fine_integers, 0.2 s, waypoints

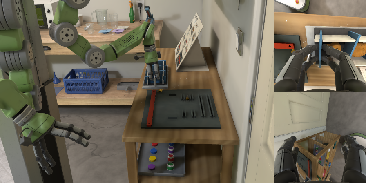R 334 -312 129, 56 22 -80, -73 -32 -60, 126, tips 18 -74 147, 18 74 147, -18 74 147, -18 -74 147. L 315 484 50, 12 4 -99, -30 96 0, 4, tips 18 10 146, 18 -10 147, -18 -10 146, -18 10 146. Base. Camera 827 -863 640, -38 82 -42, 92 39 -6
33428,-31238,12877,-21475,14151,-4986,12610,1842,-7384,14667,1842,7368,14672,-1842,7365,14673,-1842,-7365,14673,31484,48415,5024,-4506,29858,326,363,1835,993,14631,1842,-970,14651,-1842,-961,14622,-1842,1013,14626,0,0,0

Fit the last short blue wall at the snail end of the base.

33440,-31228,12888,-21478,14148,-4997,12610,1842,-7381,14669,1842,7362,14675,-1842,7362,14675,-1842,-7362,14675,31495,48423,4978,-4512,29851,328,1350,1835,1693,14631,1842,-1770,14651,-1842,-1661,14622,-1842,1713,14626,10,-13,-1
